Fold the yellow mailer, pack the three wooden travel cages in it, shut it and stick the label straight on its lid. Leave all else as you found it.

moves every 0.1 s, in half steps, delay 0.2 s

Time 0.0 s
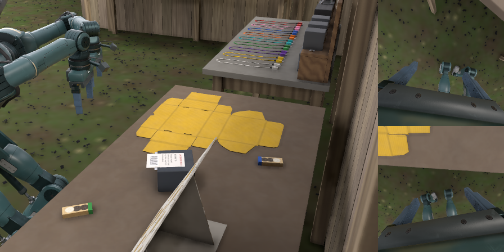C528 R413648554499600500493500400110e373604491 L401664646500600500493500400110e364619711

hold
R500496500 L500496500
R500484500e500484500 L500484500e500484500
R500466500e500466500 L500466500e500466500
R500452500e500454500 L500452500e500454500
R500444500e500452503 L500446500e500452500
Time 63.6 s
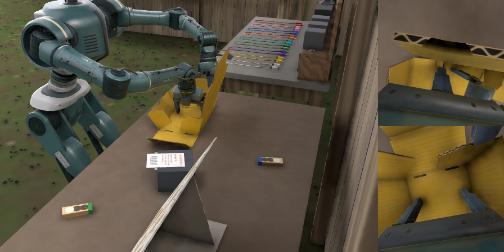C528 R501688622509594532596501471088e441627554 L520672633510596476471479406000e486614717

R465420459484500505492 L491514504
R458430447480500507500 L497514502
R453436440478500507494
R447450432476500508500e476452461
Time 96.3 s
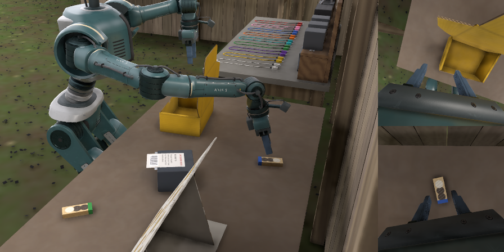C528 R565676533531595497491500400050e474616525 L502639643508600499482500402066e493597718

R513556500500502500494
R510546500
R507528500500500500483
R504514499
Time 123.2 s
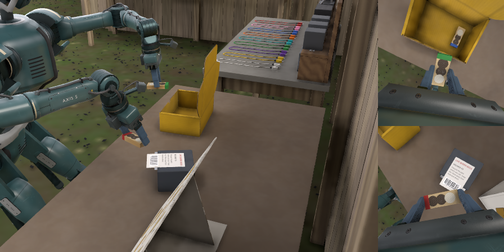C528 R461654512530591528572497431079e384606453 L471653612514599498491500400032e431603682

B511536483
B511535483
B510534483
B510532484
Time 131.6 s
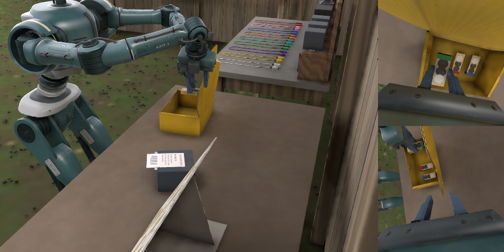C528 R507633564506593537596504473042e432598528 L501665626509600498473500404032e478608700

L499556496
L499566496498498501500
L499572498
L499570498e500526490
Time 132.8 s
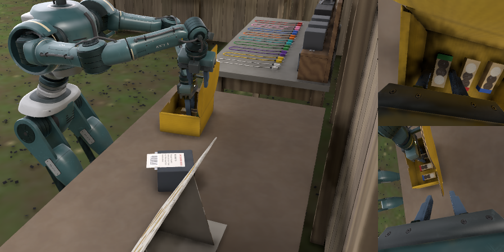C528 R507633564506593537596504473042e432597528 L501689625508600497474499404043e478619698

L500474500
L500456500
L499428498
L501406502500502500500
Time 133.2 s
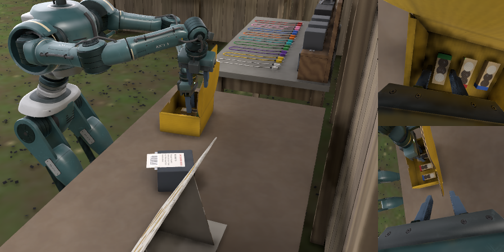C528 R507633564506593537596504473042e432597528 L501683625508600497474499404043e478616699

L511406514494512499500
L519418528489522496500e490462550
L526440538484528492500
L528458541481532492500
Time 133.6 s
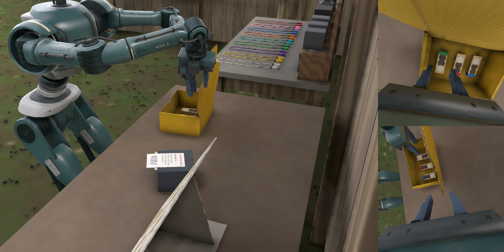C528 R507633564506593537596504473042e432597528 L503664628509599492466496406043e477608704

L529470543482532493500
L531474542482532493500
L531478542482532493500
L529482543481532492500
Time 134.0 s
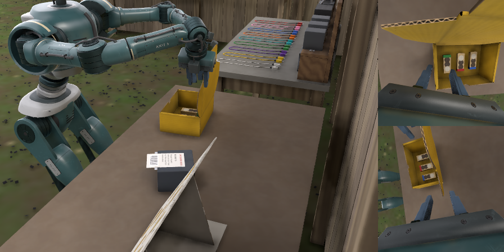C528 R507633564506593537596504473042e432597528 L509657636511597477445486418043e472608718

L531484545481532492500
L532484543483532490500
L533484545484532492500
L532484543481532492497
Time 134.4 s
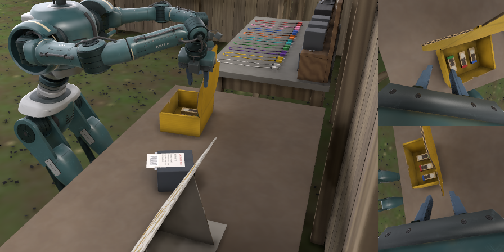C528 R507633564506593537596504473042e432597528 L516653645509592461426480435043e467610728

L531484535480532490500
L527482523480530487500
L522480513480530487500e495500506
L519480508480530487500e498504501
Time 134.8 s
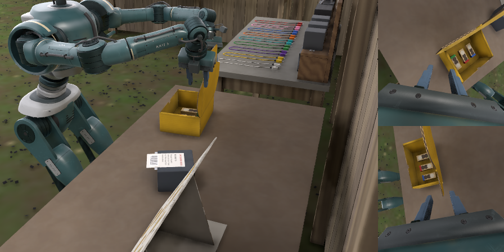C528 R507633564506593537596504473042e432597528 L522649652504585447412478457040e464612732

L516480508480530487500e504510495
L516484508482530489500e507512490
L516484508482532489500e509510486
L515486506482532489500e511510482
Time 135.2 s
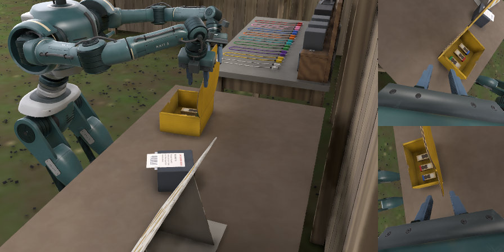C528 R507633564506593537596504473042e432597528 L526645654498576435404481481040e464613731

L514488505482530489500e516506478
L514488505482530489500
L513492500482530489500
L511496494482530489500
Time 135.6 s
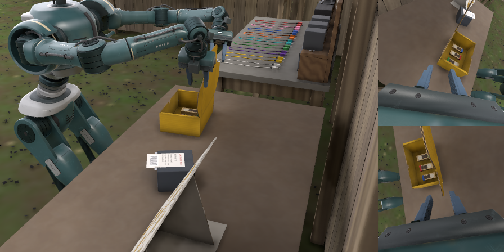C528 R507633564506593537596504473042e432597528 L529642656488567426401488505040e467615726

L507506482486526491500
L502514476490520493500
L500512483
L498504494499502498500
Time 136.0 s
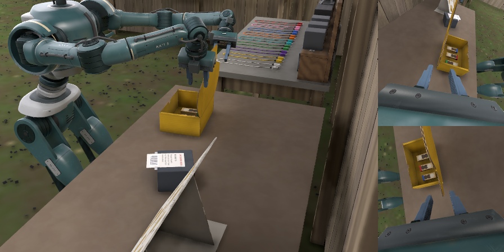C528 R507633564506593537596504473042e432597528 L530643653477559423403496525040e472617718

hold
hold
R502524509500498497496 L497512480499500498500
R502546519499496496485 L493524460499502498487
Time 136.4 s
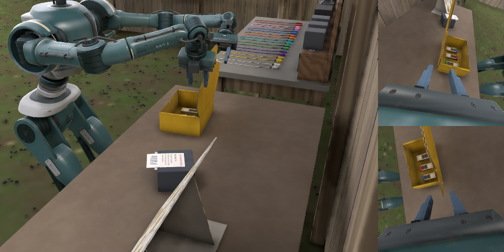C528 R507633564506593537596504473042e432597528 L530643652477559422404497526040e472618718

R504554522 L491530454
R504548519500500500482 L490528460500500500477
R502532513 L493520473
R500516507 L495510486
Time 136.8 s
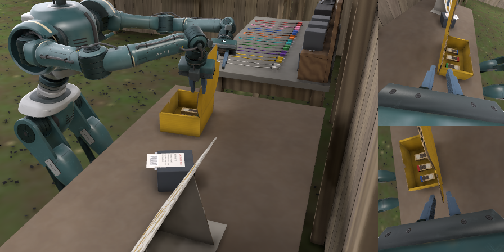C528 R508641568507593537597502475023e432601528 L529648644477559422404498527023e472620716

hold
R500502500 L500500500
hold
R500500500500500500486 L500500500500500500486
R500500500 L500500500
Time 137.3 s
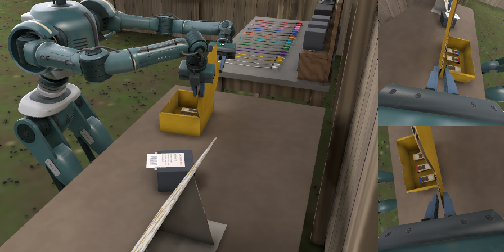C528 R508645569507593537597502474013e432604528 L528650642477558422404498527014e472622715

hold
hold
hold
hold
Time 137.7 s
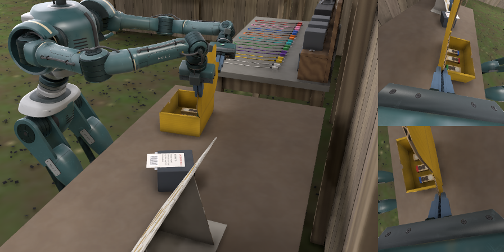C528 R508645569508593537597502474002e432604528 L528650642477558422404497527002e472622715

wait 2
R496500501500508500500 L497500502500490497500
R490500503500520497500e482494476 L492500503500480497500
R485500506499530496500 L485500504499470496500e463496567
R483500508499536496500 L482500503499464496500e455492573
